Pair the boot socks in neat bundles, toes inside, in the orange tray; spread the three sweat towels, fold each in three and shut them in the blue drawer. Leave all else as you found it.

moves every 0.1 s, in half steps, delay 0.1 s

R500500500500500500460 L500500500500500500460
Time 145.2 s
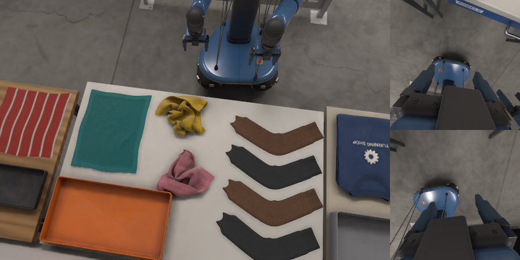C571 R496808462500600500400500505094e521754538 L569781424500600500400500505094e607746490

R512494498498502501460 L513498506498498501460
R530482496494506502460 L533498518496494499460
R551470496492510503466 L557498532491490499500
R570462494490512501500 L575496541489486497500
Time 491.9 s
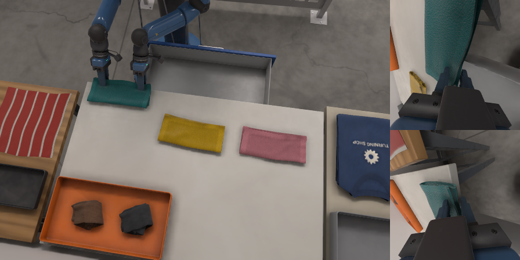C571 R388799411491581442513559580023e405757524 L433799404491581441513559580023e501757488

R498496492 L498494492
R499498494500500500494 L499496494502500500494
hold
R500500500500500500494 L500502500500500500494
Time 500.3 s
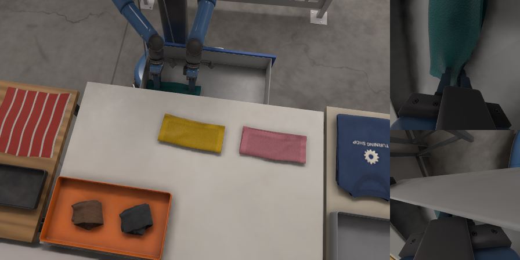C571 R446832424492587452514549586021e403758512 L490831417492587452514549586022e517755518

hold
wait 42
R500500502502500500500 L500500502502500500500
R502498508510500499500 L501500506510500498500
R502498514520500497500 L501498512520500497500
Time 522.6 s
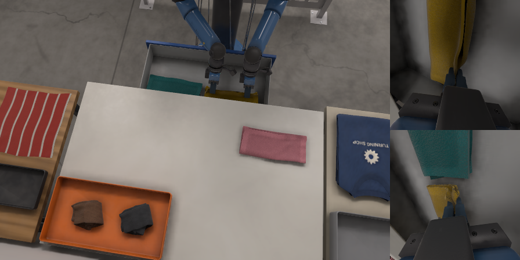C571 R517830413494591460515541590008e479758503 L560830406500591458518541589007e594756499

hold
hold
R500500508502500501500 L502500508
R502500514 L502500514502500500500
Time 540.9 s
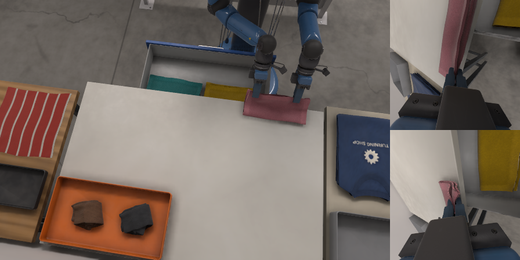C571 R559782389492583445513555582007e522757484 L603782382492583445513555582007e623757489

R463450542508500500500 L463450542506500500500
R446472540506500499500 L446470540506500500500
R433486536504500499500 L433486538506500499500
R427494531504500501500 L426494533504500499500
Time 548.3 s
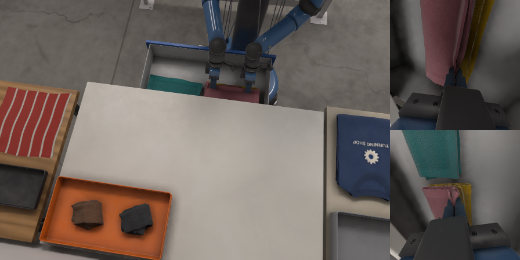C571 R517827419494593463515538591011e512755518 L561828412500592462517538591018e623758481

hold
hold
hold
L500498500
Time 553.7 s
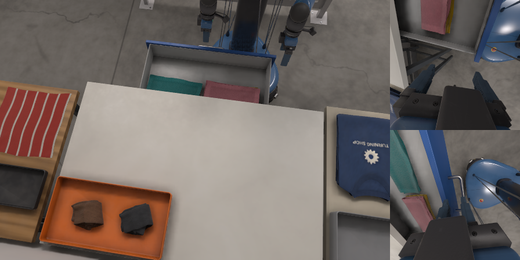C571 R508807474497598481515519597028e532741561 L605789436495596472515528595094e634752525

R492556502 L550494495
R496538499 L526498497498500499500
R498518499 L510500499
L504500499
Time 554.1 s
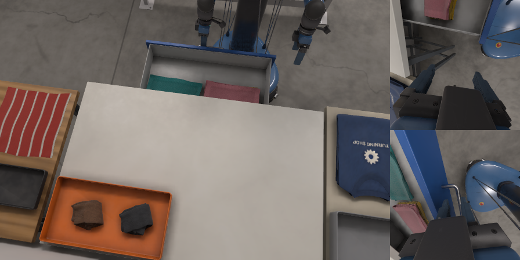C571 R506816475497598481515519597028e533742560 L612788435495595470515530594094e630750530

hold
hold
hold
hold
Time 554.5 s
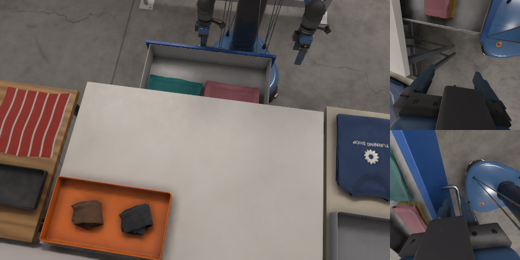C571 R506816474497598481515519597028e533742560 L613788435495595470515530594094e630750529

L498500500
R500498502
hold
R500500500
hold
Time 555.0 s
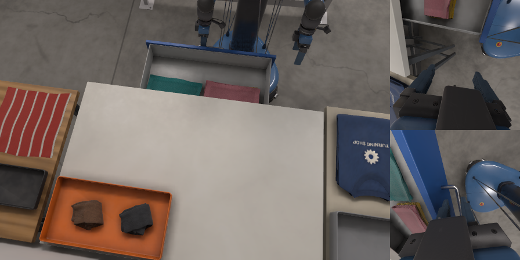C571 R507815475497598481515519597028e533742560 L612788435495595470515530594094e630750529

hold
R500510500
R500522500
R500534500
R500544502
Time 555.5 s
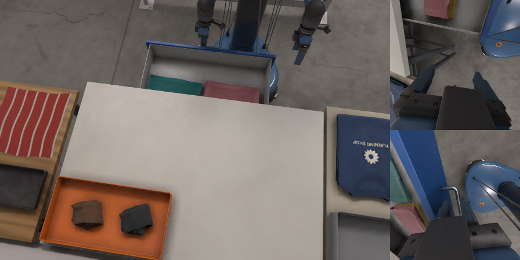C571 R506820475497598481515519597028e533742559 L612788435495595470515530594094e630750529

R500542502
R500530500
R500514500
hold
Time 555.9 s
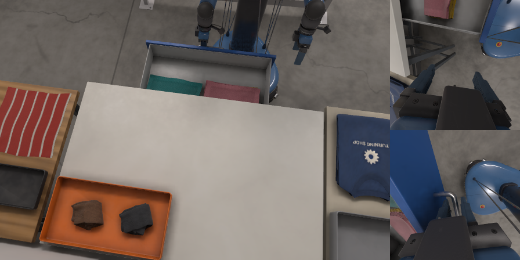C571 R507827475497598481515519597028e532743557 L612788435495595470515530594094e630750529

hold
R500500500500500500472
hold
hold
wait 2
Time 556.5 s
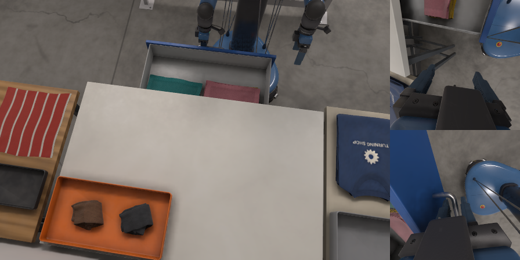C571 R507827475497598481515519597013e532743557 L612788435495595470515530594094e630750529

hold
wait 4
R499500496
R498500490
R497500478498502500500
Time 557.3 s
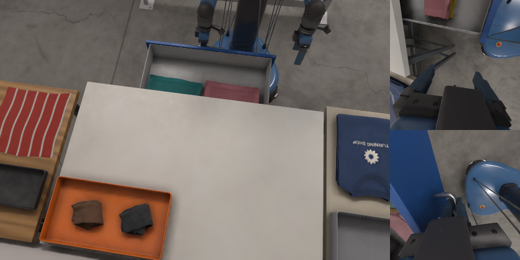C571 R507827475497598482515519597011e532744557 L612788436495595470515530594094e630750529

R494500467
R492500452494502501500
R490500443
R488500435492502500500
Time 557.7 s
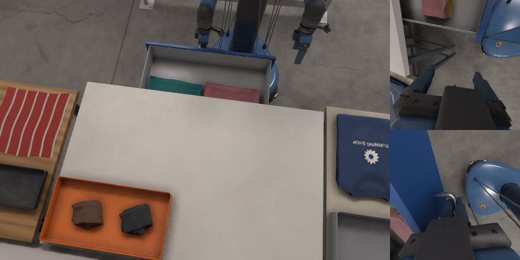C571 R506827469497598482515519597011e529747553 L612788436495595470515531594094e630750530

R489500433490502501500
R489500433490502502500
R489500431490502502500
R488500429488502501500
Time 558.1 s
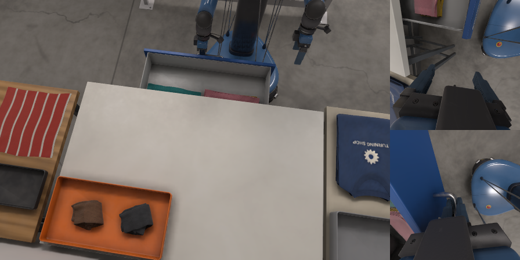C571 R504827459497598479515521597012e526751545 L612788436495595470515531594094e630750529

R488500427484502502500
R488500427482502502500
R488500427482502502500
R488498427483502504500
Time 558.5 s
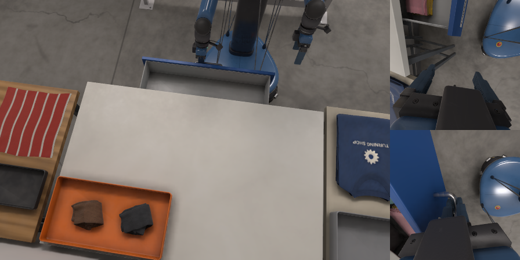C571 R502827445496595470514530594012e524753538 L612788436495595470515531594094e630750529

R488498429483502504500
R488498429482502502500
R488498427482502502500
R488498427482502502500
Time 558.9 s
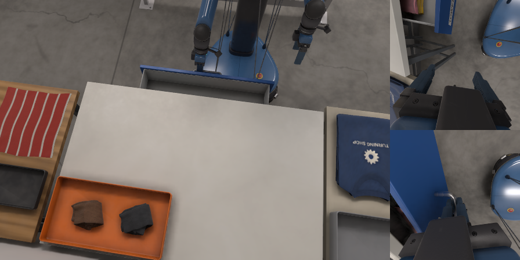C571 R500827435494592462514538591012e522755531 L612788436495595470515531594094e630750529

R488498429480502503500
R488498429478502503500
R488498429476502504500
R489496431478502503500
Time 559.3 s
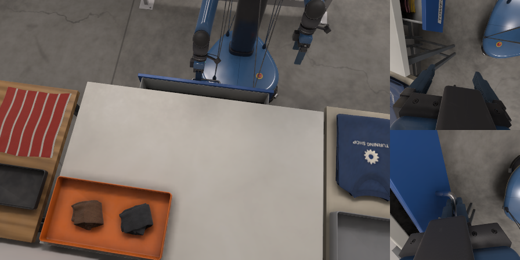C571 R498827421492586450513551585012e520757525 L612788436495595470515531594094e630750529

R489496433478502503500
R490496435478502503500
R491496440482502502500
R491496447484502502500
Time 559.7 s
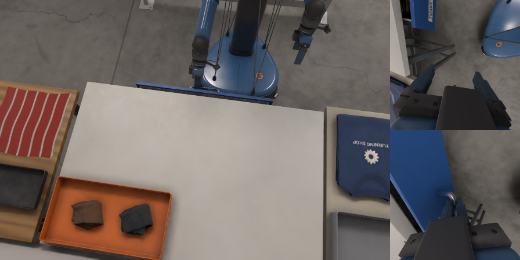C571 R496827410491579440512561579012e519757520 L612788436495595470515531594094e630750529

R492496451484502502500
R493496456488502501500
R494496460
R495496464
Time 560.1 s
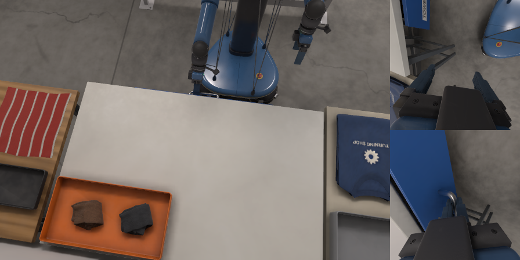C571 R495827405490576436511565575012e518758516 L612788436495595470515531594094e630750529

R495496470
R496496476
hold
hold
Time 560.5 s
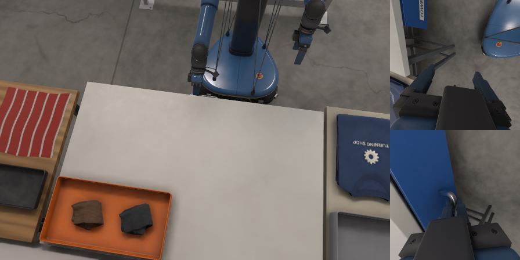C571 R495827402490576436511565575011e517758514 L612788436495595470515531594094e630750529

hold
R496496476
R497496470
R496496468
R495496470
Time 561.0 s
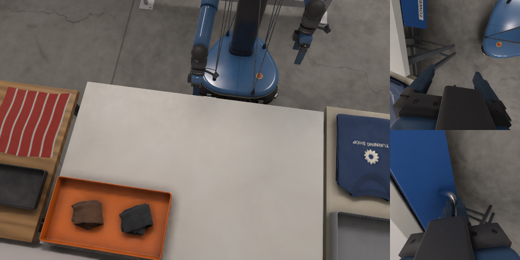C571 R494827400490576435511565575011e517758512 L612788436495595470515531594094e630750529

R495496470
R495496472
R496496474
R496496476
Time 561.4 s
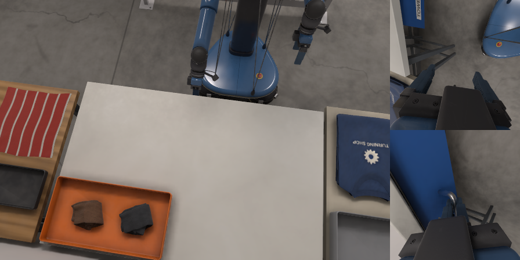C571 R494827398490576435511565575012e516758509 L612788436495595470515531594094e630750529

R497496478
R497496478
hold
hold
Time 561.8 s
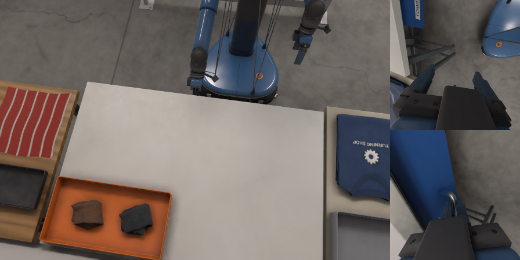C571 R494827396490576435511565575012e516758508 L612788436495595470515531594094e630750529

hold
R497496480
R497496478
R496496476
hold
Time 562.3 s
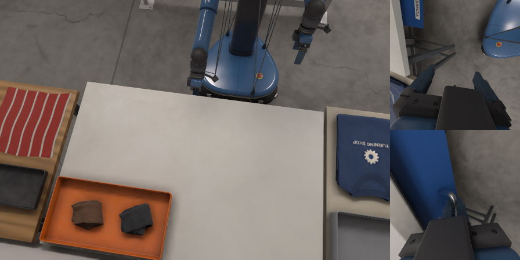C571 R494827396490576436511565575011e516758508 L612788436495595470515531594094e630750529

R496496474
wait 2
R498496482
R499496488
R500496492
R501496496
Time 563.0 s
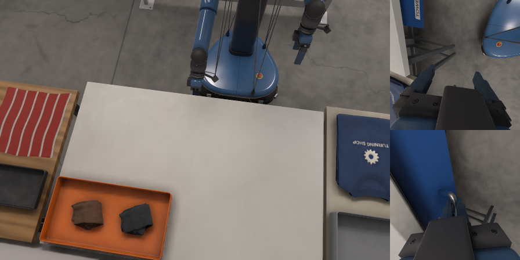C571 R494827396490576435511565575011e516758509 L612788435495595470515530594094e630750529

hold
hold
R501496496496502499515
hold
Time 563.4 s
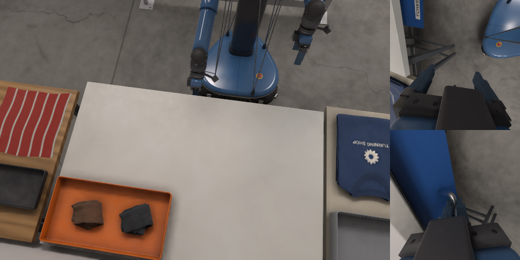C571 R494827396490575434511566574011e516758509 L612788435495595470515530594094e630750529

hold
hold
hold
R500500500500500500500
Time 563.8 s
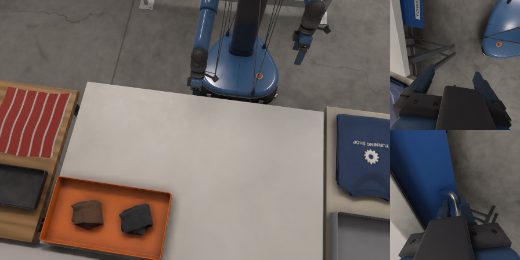C571 R494826396489574434512567574026e516758509 L612788435495595470515530594094e630750529

hold
hold
R499496502
R500490508
R504482516
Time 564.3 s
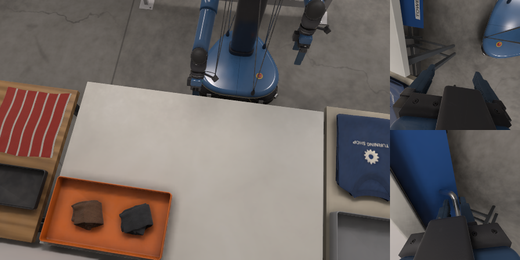C571 R494825397489574434512567574026e517758510 L612788435495595470515530594094e630750529

R504474524
R505464530
R507458535
R505466530
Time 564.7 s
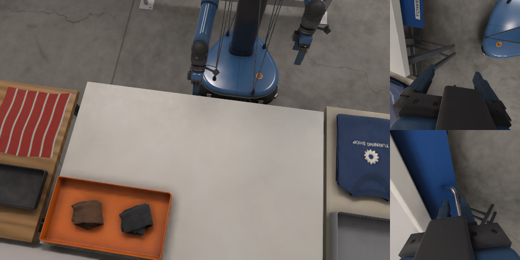C571 R495818403489574434512567574026e518758518 L612788435495595470515530594094e630750529

R501486514
hold
hold
hold
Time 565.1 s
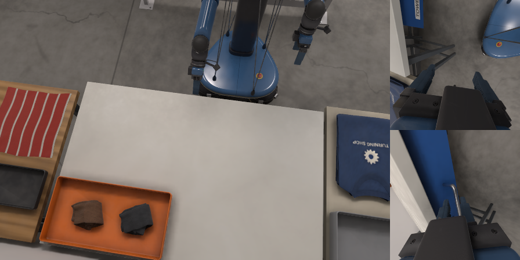C571 R495816405489574434512567574026e519757520 L612788435495595470515530594094e630750529

R504484517506500499540
R510466539512500497540
R515452558516500498540
R520444571520500497540
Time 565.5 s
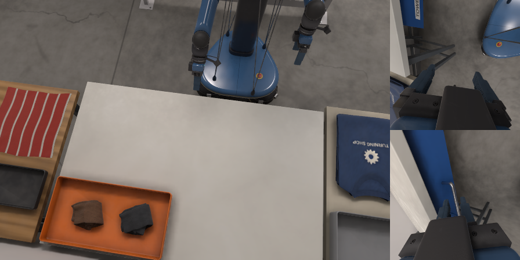C571 R497810413490579440513561578033e520757526 L612788435495595470515530594094e630750529

R522444579522500497540
R523446581524500496540
R525448582524500496531
R525452584522500497500
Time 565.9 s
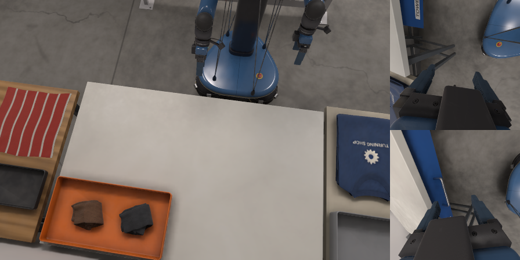C571 R502797431493589454514546588091e521754536 L612788435495595470515530594094e630750529

R525456589522500497500
R522462587520500497500
R518474572516500498500
R513486550512500497500
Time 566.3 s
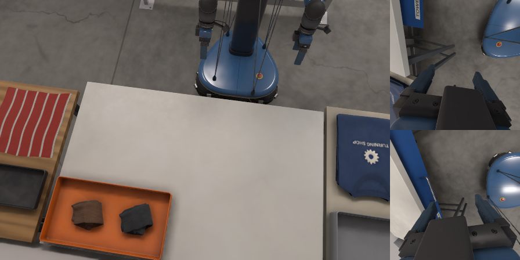C571 R507789449495594467515533593093e522751545 L612788435495595470515530594094e630750529

R504494526506500499500
hold
hold
hold
